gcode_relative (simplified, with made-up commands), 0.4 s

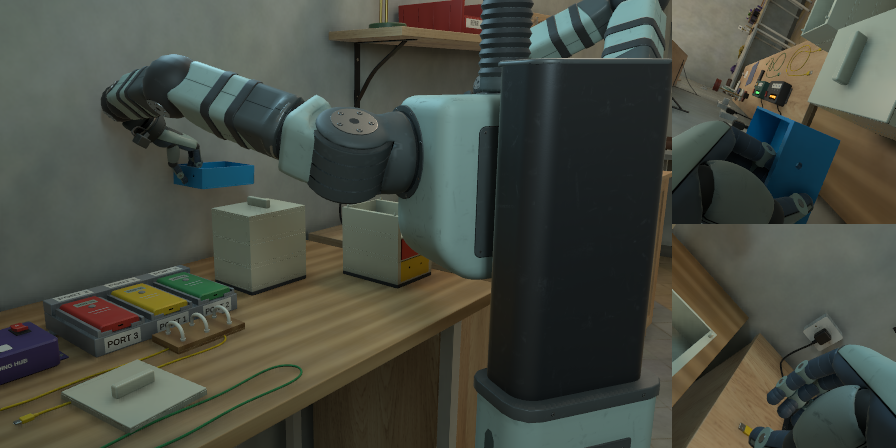R 512 -144 227, 14 4 -99, 91 40 15, 19, tips 13 23 104, 18 55 105, 3 55 105, -10 55 102. L 617 369 210, 23 -13 -96, -21 96 -18, 3, tips 13 -31 104, 17 -48 105, 3 -44 105, -11 -41 102. Base. Camera -657 482 399, 92 -31 -23, -32 -95 0

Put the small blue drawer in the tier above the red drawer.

T1 G91 G1 X-2.3 Y-2.0 Z0.9 A0.1 B-0.1 C0.0 S19.5
T2 G91 G1 X-2.2 Y-1.6 Z2.1 A0.0 B0.0 C0.0 S0.0
M100 (base) -56.7 -53.8 0.0
